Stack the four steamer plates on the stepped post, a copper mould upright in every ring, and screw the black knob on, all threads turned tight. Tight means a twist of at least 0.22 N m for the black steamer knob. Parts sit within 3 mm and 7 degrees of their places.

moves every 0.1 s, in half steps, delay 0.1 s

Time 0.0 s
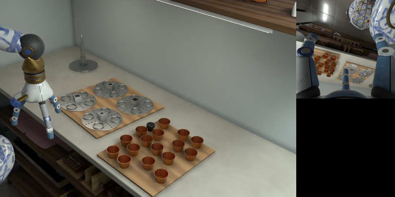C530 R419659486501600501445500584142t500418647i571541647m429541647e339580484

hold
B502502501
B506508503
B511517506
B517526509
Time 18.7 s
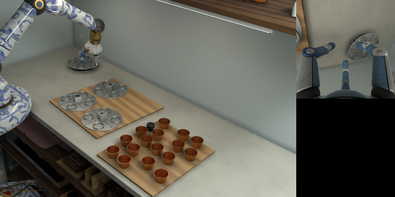C530 R429704697481593532459462583061t500462646i533519646m466519646e379610640

R537500396488526499500
R538502394490526500500
R538502394490526500500
R538502394491526499500
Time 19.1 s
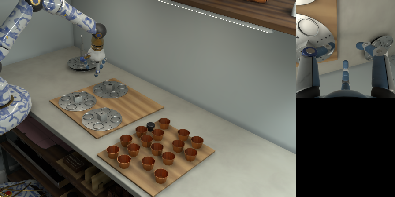C530 R437704675487595529476468592061t500462646i533519646m466519646e379605633

R538502394491526499500e508492479
R538502394490526500500
R538502397488526499500
R537502396488526499500
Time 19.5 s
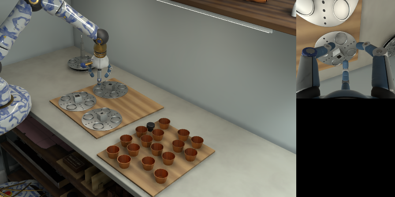C530 R444705655492596526492473596061t500462646i533519646m466519646e381603628

R538502394491526499500
R539502395491526499500
R539502395491526499500
R537502396490526500500e525514483
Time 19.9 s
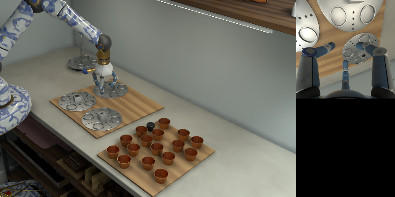C530 R452706633497598521510479597061t500462646i533519646m466519646e385603622

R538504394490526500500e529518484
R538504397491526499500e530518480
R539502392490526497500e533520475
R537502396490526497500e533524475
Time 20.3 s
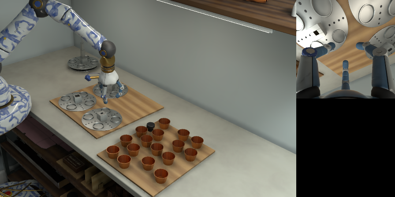C530 R461706608501599514531486594061t500462646i533519646m466519646e392606618

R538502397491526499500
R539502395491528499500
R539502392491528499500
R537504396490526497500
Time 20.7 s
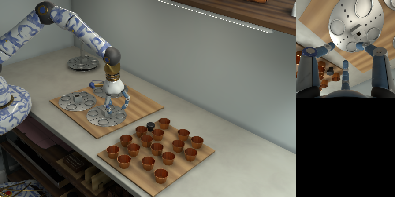C530 R469707586503600508548492587061t500462646i533519646m466519646e399612611

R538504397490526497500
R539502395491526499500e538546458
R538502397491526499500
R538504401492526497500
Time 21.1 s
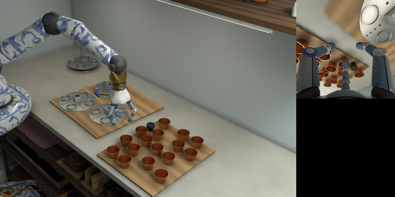C530 R476707567504600501562496578061t500462646i533519646m466519646e407620602

R530508418492520497500
R520514445494514498500
R510514473
hold
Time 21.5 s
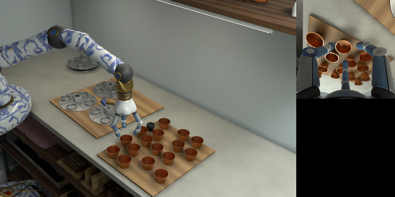C530 R483709547504600495575500567061t500462646i533519646m466519646e413630592

hold
hold
hold
hold
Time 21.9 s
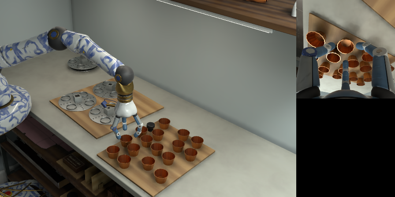C530 R484710546505600495575500566061t500462646i533519646m466519646e413630591

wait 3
R500516500
R500534500
R499540502
R498532499
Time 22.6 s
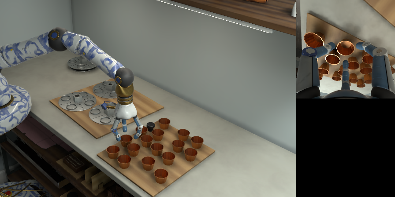C530 R484714546505600495575500566061t500462646i533519646m466519646e414632591

R498518499
hold
hold
hold
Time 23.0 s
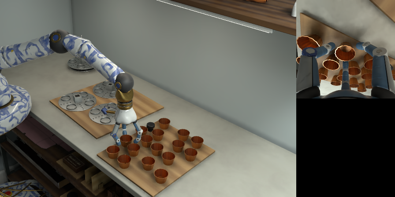C530 R484718546505600495575500566061t500462646i533519646m466519646e415633591

Rt500505500i495497500m504498500
Rt500511500i491495500m509495500
Rt500512500i490494500m510494500
Rt500511500i490494500m510494500
Rt500501500i499499500m501500500
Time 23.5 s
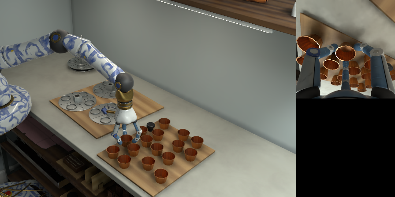C530 R484718546505600495575500566045t500471647i527515647m473516646e415633591

Rt500504498i494497497m505497498
Rt500508496i489494495m511494495
Rt500511496i485492494m514492494
R499486502i486492494
R499464502
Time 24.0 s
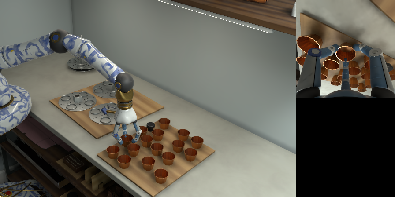C530 R484718546505600495575500566042t500472646i525515646m474515646e415633591

R490446517500498500500e483468523
R473442547500494500500
R459454577500488500500
R449472594500486500500
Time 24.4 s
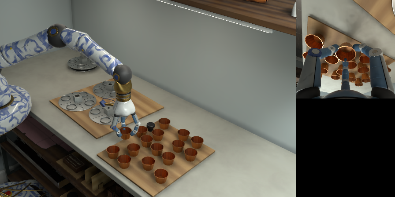C530 R481709550506600495574499567042t500472646i525514646m474515646e411626596

R444488600500484500500
R441492605499484502500e444446573
R442492604500484503500e443454568
R443492605500484503500e440458558
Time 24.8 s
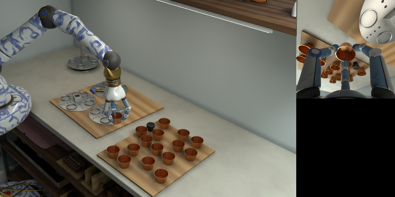C530 R470705570507600495566499575042t500472646i525514646m474515646e400613610

R443492602500484503500e437460548
R442492604500482503500e435464544
R442492604500482503500e436466540
R443492602499484502500e437470536
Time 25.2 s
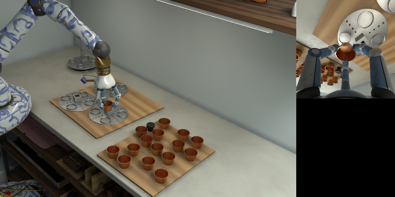C530 R458703591507600496557499582042t500472646i525514646m474515646e387604622

R444492600500484500500e438474531
R445492603502484501500
R444492600500484503500
R444494600500484503500
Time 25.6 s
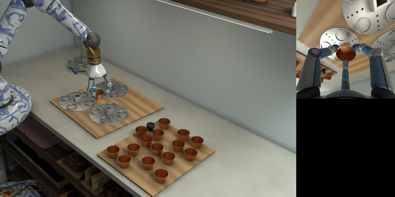C530 R448702610508600496548499588042t500472646i525514646m474515646e373598628

R443494602502484501500
R443492605500484500500e445490522
R443492602500484500500e448494524
R443492602502484501500e453496520
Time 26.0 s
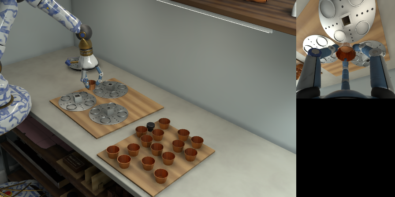C530 R436701631508600498538499593042t500472646i525514646m474515646e361595632

R444492600502484501500
R446492602500484500500i487493495m514494495
R445494603500484500500
R444494600502484501500
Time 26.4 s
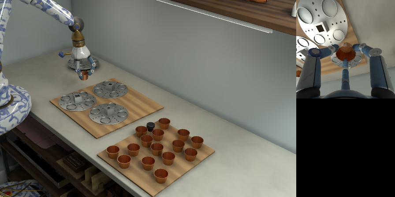C530 R423699656508600498525500597042t500472646i525514646m474515646e352594636

R444492600502484501500
R444492600502484501500e468516526
R444494600502484501500e469520532
R444494600502484501500
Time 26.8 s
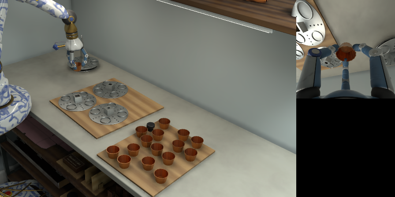C530 R411697677508600499514500599042t500472646i525514646m474515646e345596641

R444492600500484500500
R446492602500484500500
R447496603502484501500
R451500605502482501500
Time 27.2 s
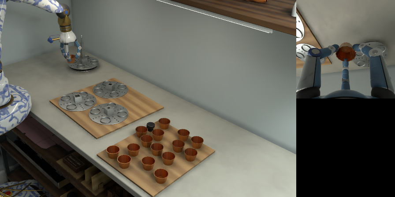C530 R400696698508600499502500600042t500472646i525514646m474515646e340601648

R462508606502482501500e496554549
R480520609502482501500
R499536606503482500500
R518548597503484500500
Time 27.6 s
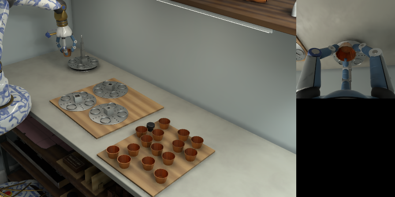C530 R391697720508600500490501599042t500472646i525514646m474515646e339613658

R521552573503488500500
R516550539
R508536513
hold
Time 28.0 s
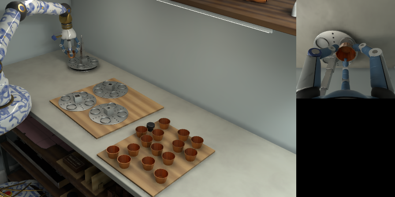C530 R394707736508600501481501598042t500472646i525514646m474515646e347629667

hold
hold
hold
R501510498
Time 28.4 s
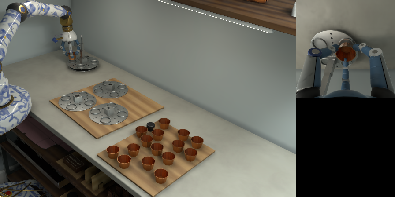C530 R395709736508600502481500598042t500472646i525514646m474515646e348629668

R501520498
R500522497
R500518500
R500510500
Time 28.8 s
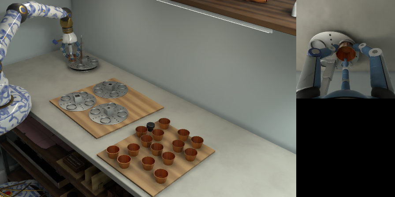C530 R395713736508600502481500598042t500472646i525514646m474515646e348630668

R500504500
R498500499499500502500
hold
hold
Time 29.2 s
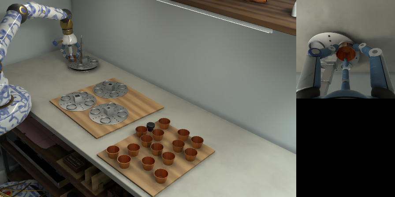C530 R395714736507600502481500598042t500472646i525514646m474515646e348631668

Rt500507497i490495496m510495496
Rt500503499i496498499m504498499
Rt500499500i501500500m499500500
Rt500499500i501500500m499501500
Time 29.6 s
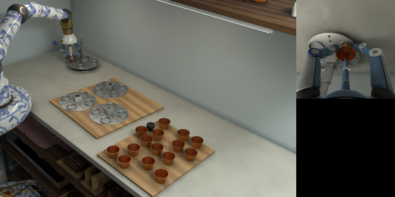C530 R395714736507600501481500598043t500472646i526515646m474515646e348631668

Rt500498500i501501500m499501500
Rt500498500i502501500m498501500
Rt500493500i505503500m495503500
Rt500492500i506504500m494503500
Rm496502500
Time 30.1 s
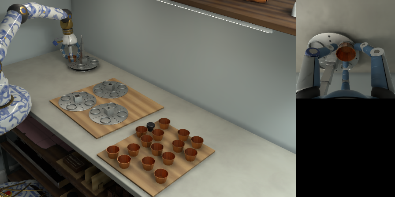C530 R395714736507600501481500598053t500466646i530517647m469518646e348631668

hold
R500496500t500499500
R501476498
R500454493
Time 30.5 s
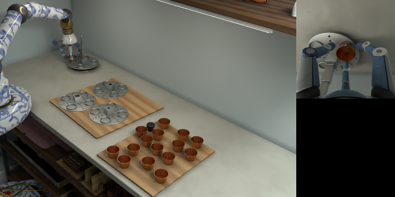C530 R394713736507600501481500598061t500462646i533519647m466519646e348631668

R487448463501506498500
R476456428501510498500e447418461
R479470400498514499500
R491486390498516499500
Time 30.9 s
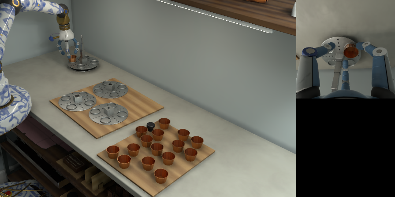C530 R392704726508600502486499599061t500462646i533520647m466519646e343620663

R519498390498516499500
R542500392498516499500
R555502394498516499500
R557502398498514499500e516468467
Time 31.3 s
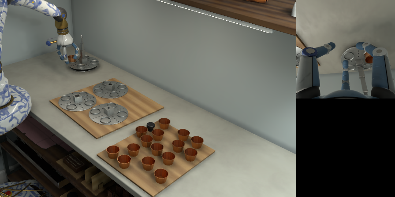C530 R397704704509600502497499600061t500462646i534520647m466519646e339606653

R555500397498514499500e518472471
R555502397498516499500e521476471
R558502396500516500500e527478470
R557502398501514498500
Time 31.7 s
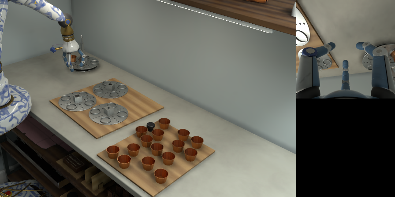C530 R408704682510600501508498600061t500462646i534520647m466519646e343599646

R555502397500514497500
R554502398498516499500
R556502400498516499500
R556502400500514497500e535494479
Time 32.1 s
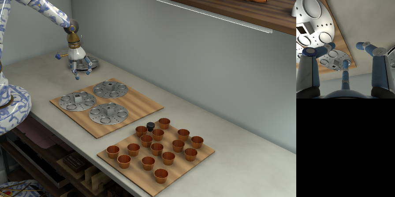C530 R418705663511599501517497598061t500462646i534520647m466519646e350595639

R556502400500514497500e537496480
R557502398501516498500e543500479
R557502398500516500500
R554502398498514499500
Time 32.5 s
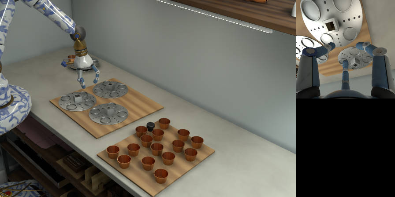C530 R432705639512599500529496595061t500462646i534520647m466519646e358594634

R556502400500514497500
R555502397501516498500
R557502398501516498500e554514477
R556502400500516497500e554518480
